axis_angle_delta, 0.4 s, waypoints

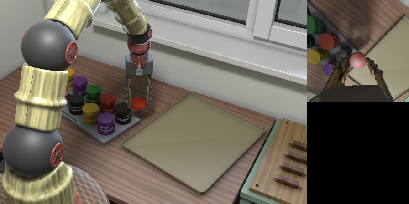R 601 264 110, -1 -1 -100, 76 -64 0, 57. Base. Camera -318 -706 1117, 57 56 -60, 71 -70 2

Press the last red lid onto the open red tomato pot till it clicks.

position: -6.7 14.4 1.5; rotation: 0.86 0.51 0.06 0.4; gripper: 4.8
base: 0.0 0.0 0.0
